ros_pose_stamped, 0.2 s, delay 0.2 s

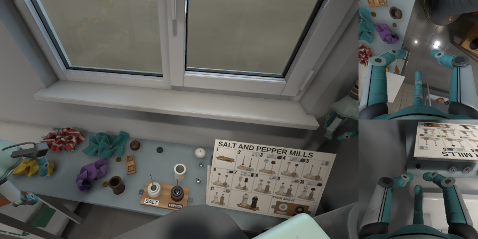R 254 -676 309, -13 6 -99, 84 54 -8, 25, tips 0 -21 147, 18 10 147, -18 10 147. L 374 237 380, 1 0 -100, -92 -40 0, 60, tips 0 38 147, 33 -19 147, -33 -19 146. Base. Head -21 44. Camera 101 -31 751, 67 -26 -70, -36 -93 0
right_pose: {position: {x: 0.2541, y: -0.6762, z: 0.3087}, orientation: {x: -0.480, y: -0.874, z: 0.008, w: 0.073}}
right_gripper: {position: 0.0252}
right_thumb: {thumb_x: 0.0000, thumb_y: -0.0206, thumb_z: 0.1469}
right_index: {index_x: 0.0179, index_y: 0.0097, index_z: 0.1472}
right_middle: {middle_x: -0.0181, middle_y: 0.0104, middle_z: 0.1472}
left_pose: {position: {x: 0.3736, y: 0.2375, z: 0.3804}, orientation: {x: -0.837, y: 0.547, z: -0.003, w: 0.001}}
left_gripper: {position: 0.0596}
left_thumb: {thumb_x: 0.0000, thumb_y: 0.0377, thumb_z: 0.1469}
left_index: {index_x: 0.0327, index_y: -0.0191, index_z: 0.1467}
left_middle: {middle_x: -0.0329, middle_y: -0.0187, middle_z: 0.1463}
base: {forward: 0.0000, left: 0.0000, turn_left: 0.000}
head: {pan: -0.367, tilt: 0.770}

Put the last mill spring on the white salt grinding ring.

right_pose: {position: {x: 0.2365, y: -0.7069, z: 0.2445}, orientation: {x: -0.503, y: -0.860, z: 0.032, w: 0.080}}
right_thumb: {thumb_x: 0.0000, thumb_y: -0.0212, thumb_z: 0.1468}
right_index: {index_x: 0.0184, index_y: 0.0098, index_z: 0.1472}
right_middle: {middle_x: -0.0188, middle_y: 0.0101, middle_z: 0.1472}
left_pose: {position: {x: 0.3736, y: 0.2373, z: 0.3805}, orientation: {x: -0.837, y: 0.547, z: -0.003, w: 0.001}}
left_gripper: {position: 0.0598}
left_thumb: {thumb_x: 0.0000, thumb_y: 0.0378, thumb_z: 0.1469}
left_index: {index_x: 0.0326, index_y: -0.0192, index_z: 0.1467}
left_middle: {middle_x: -0.0331, middle_y: -0.0185, middle_z: 0.1471}
base: {forward: 0.0000, left: 0.0001, turn_left: 0.000}
